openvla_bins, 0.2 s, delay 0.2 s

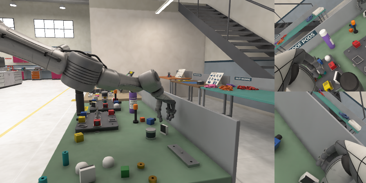R 141 137 888, 1 99 14, 84 -8 53, 38, tips 14 24 134, 26 78 135, 7 77 135, -11 44 71. L -425 -97 1298, 0 99 14, -98 3 -21, 45, tips 14 -20 134, 25 -81 136, 7 -81 135, -11 -44 71. Base. Camera 349, -1 -99 -15

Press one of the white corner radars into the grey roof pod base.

127 138 130 130 130 128 81 129 131 128 128 125 128 127 126 128 128 128 128 128 128 128 128 128 128 110 128 128 128 128 128 128 128 128 128 128 128 128 128 128 128
